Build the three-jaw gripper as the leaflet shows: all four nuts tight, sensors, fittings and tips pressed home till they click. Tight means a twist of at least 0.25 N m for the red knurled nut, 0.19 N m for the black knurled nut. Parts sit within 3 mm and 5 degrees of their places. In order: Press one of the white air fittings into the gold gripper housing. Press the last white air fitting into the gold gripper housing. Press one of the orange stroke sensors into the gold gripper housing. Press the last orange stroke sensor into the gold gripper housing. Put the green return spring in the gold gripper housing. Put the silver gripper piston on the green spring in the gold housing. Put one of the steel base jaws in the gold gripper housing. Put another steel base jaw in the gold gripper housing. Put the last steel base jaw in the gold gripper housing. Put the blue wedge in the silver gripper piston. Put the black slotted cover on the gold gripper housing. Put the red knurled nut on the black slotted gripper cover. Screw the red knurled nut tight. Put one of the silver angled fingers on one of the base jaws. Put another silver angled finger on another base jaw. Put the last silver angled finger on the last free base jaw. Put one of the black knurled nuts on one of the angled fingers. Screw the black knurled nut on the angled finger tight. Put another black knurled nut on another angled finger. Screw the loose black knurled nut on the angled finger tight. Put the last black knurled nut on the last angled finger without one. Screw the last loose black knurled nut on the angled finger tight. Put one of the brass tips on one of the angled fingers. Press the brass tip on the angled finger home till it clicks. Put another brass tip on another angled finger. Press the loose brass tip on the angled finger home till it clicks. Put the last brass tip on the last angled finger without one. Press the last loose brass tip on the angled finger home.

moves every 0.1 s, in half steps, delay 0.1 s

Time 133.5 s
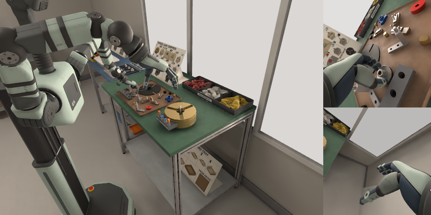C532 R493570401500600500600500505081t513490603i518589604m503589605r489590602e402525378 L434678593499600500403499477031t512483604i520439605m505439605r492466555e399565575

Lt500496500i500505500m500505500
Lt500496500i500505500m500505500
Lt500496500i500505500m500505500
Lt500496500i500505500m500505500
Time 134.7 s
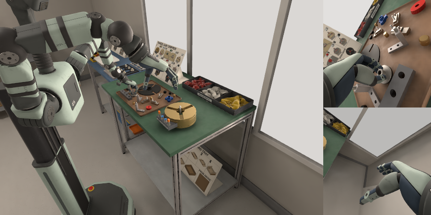C532 R493570401500600500600500505081t513490603i518589604m503589605r489590602e402525378 L434678593499600500403499477012t513474604i520450605m505449605r492466553e399565575

L499496497r500500498
L499494497r500500498
L499488497
L498484499t501489497r500500498
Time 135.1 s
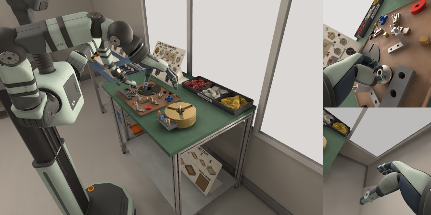C532 R493570401500600500600500505081t513490603i518589604m503589605r489590602e402525378 L434678592499600500403499477012t513475604i520450605m505449605r492466550e399564574

L498478499
L497470497
L499460496t501488496i499506498m499506497r500499499
L504448493t501486496m499507497r500499499
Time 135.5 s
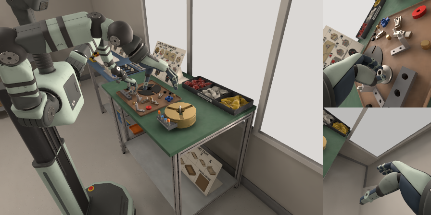C532 R493570401500600500600500505081t513490603i518589604m503589605r489590602e402525378 L434672593499600500403499477012t513475604i520450605m505449605r492466549e400560573

L515432482
L528420467i499507498r500499499
L549424442
L569438420
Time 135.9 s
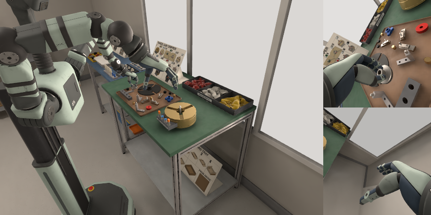C532 R493570401500600500600500505081t513490603i518589604m503589605r489590602e402525378 L439658588499600500403499477011t513474604i520450605m504450605r492465548e402548564

L581456409498502499500
L587470405
L589476403
L587478403
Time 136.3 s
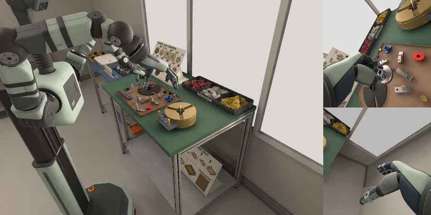C532 R493570400500600500600500505081t513490603i518589604m503589605r489590602e402525378 L458649568500600500402500478011t513473604i521450605m504450605r492465547e411539548

L587480403500502500500
L588482401
L591482400
L590486401
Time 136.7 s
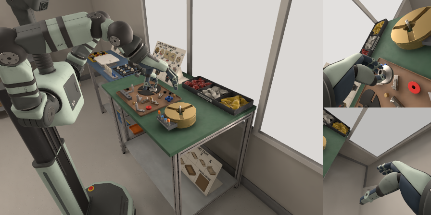C532 R493570400500600500600500505081t513490603i518589604m503589605r489590602e402525378 L481645545500600500402500479011t513473604i521450605m504450605r492465547e423537524

L588490401500502500500
L588490401
L587492403
L584494408
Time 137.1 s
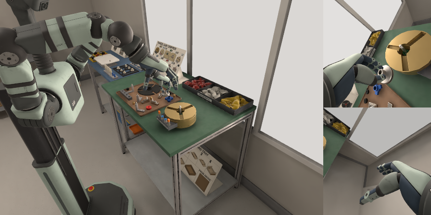C532 R493570400500600500600500505081t513490603i518589604m503589605r489590602e402525378 L499643526499600500402499480011t513473604i521450605m504450605r492465547e428540512

L576498418498502499500
L563504432
L541518454
L521532475
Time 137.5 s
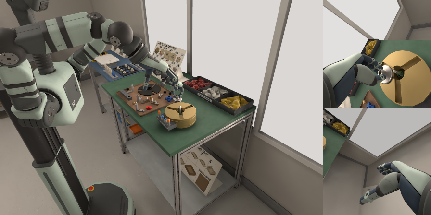C532 R493570400500600500600500505081t513490603i518589604m503589605r489590602e401525378 L515644509499600499402499481011t513473604i521450605m504450605r492465547e435549502

L508530488i498508497r500499499
L501520496
L499508502501500498500
hold
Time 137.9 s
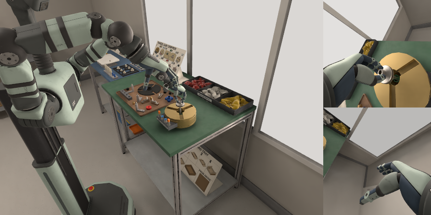C532 R493570400500600500600500505081t513490603i518589604m503589605r489590602e401525378 L517650506499600499402499481011t513473604i521450605m504450605r492464547e438555500

hold
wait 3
L496500505
hold
hold
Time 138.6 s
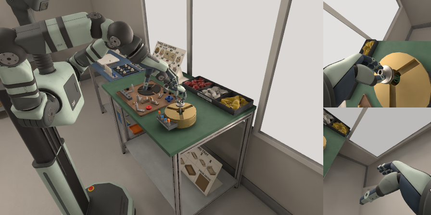C532 R493570400500600500600500505081t513490603i518589604m503589605r489590602e401525378 L518650507500600500402500481011t513473604i521450605m504450605r492464546e438555500

hold
L497500501
L495504503501500498500
L495508503
L497510503
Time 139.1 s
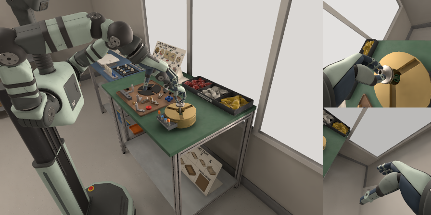C532 R493570400500600500600500505081t513490603i518589604m503589605r489590602e401525378 L517651507500600500402500481011t513473604i521450605m504450605r492464546e438555501

L499508502
L497508501
L497508501
L496510501
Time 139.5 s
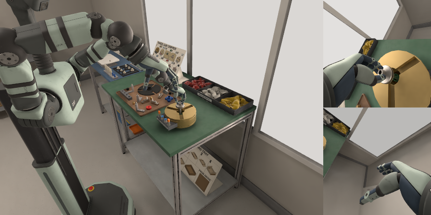C532 R493570400500600500600500505081t513490603i518589604m503589605r489590602e401525378 L517653507501600500402501481011t513473604i521450605m504450605r492464546e439557501

L497510501
L497510501
L497510501
L497510501
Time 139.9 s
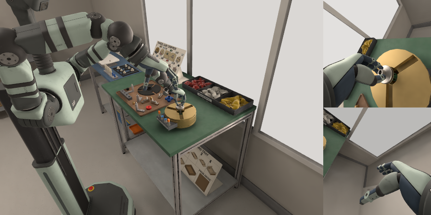C532 R493570400500600500600500505081t513490603i518589604m503589605r489590602e401525378 L517656507501600500402501481011t513473604i521450605m504450605r492464546e440558501

L497510501
L497508501
L497508501
L497510501t500487496i497509497m501506498
